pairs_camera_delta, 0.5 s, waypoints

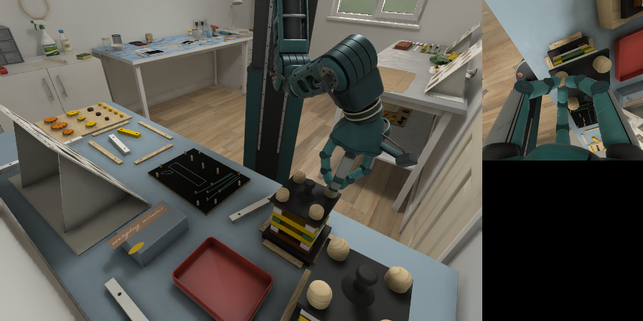R 197 46 521, -16 81 56, -99 -11 -11, 10, tips 0 -13 152, 12 7 152, -11 6 152. Base. Camera 501, 3 -81 -58

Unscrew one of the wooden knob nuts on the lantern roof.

position x=+0 y=-1 z=+0 rotation rx=-9.2 ry=+49.0 rz=+34.2 grip=+6 thumb thumb_x=+0 thumb_y=-3 thumb_z=+0 index index_x=+2 index_y=+1 index_z=+0 middle middle_x=-4 middle_y=+2 middle_z=+1 | base forward=+0 left=+0 turn_left=+0.0
